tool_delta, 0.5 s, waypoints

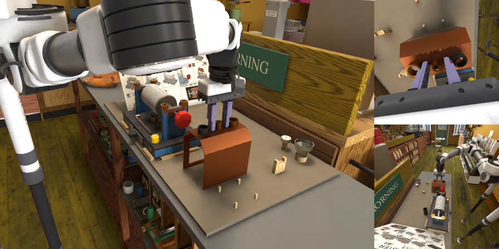R 89 329 649, 0 100 0, -87 0 -50, 33. Base. Camera 494, 1 46 89, 100 -2 0

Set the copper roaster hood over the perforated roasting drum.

R500500500500500500467 B500500500
